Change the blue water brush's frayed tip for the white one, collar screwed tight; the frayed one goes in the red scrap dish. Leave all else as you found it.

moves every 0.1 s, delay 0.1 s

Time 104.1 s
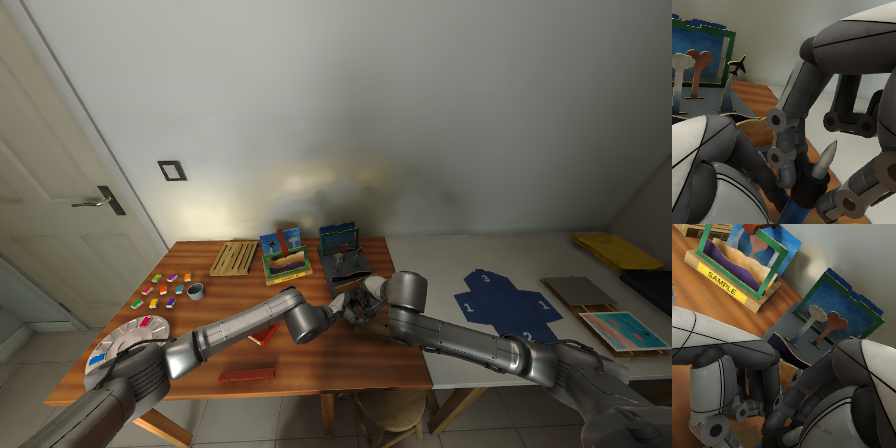C536 R524651352499600500465500594017t516534634i526567635m506567635r489546560e613617292 L523662353579561495493500400003t516463633i517435634m507452568r488453560e406616291

R501499499500467500500t500498500i500502500m500502500 Lt502463481
R500499499500463500500t500497500i500503500m500503500 Lt502463481
R500498499500462500500 Lt502463481
R499498499500462501500 Lt502463481
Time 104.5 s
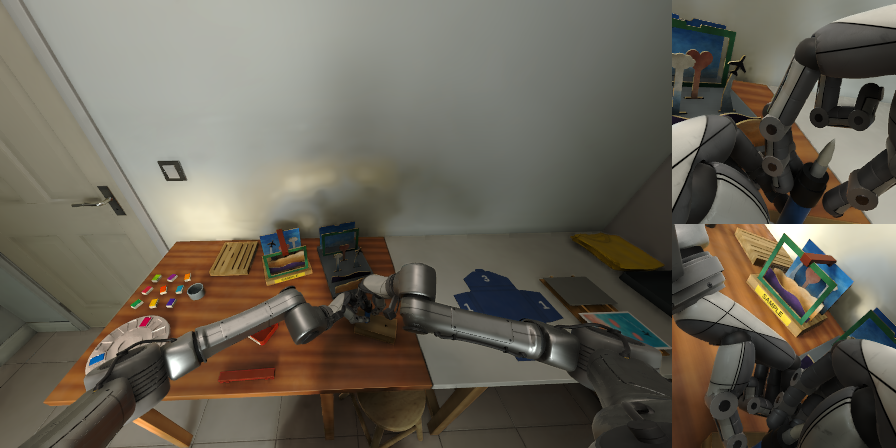C536 R524651352501600500430500571021t516532634i526570635m506569635r489546560e621605295 L523662353579562495493500400003t516463633i517435634m507452568r488453560e405616291

R500498500499462501500t500501500m501499500r500498511 Lt502463481
R500498500500467501500t501504500i500496500m501495500 Lt502463481
R500498500500475501500 Lt502463481
R499498499500485500500t501504500i500496500m500499500 Lt502463481
